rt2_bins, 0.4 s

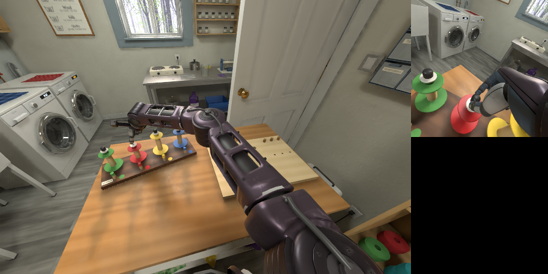R 698 -14 148, 2 34 -94, 100 -7 0, 7, tips 14 25 104, 13 51 105, 5 38 54, -8 36 48, -18 35 44. Base. Head -32 39. Camera 124 -47 549, 65 -41 -64, -53 -85 0

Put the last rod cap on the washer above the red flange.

0 128 127 124 128 128 128 255 128 128 128 128 128 128 128 128 128 128 128 128 128 128 128 128 128 128 128 128
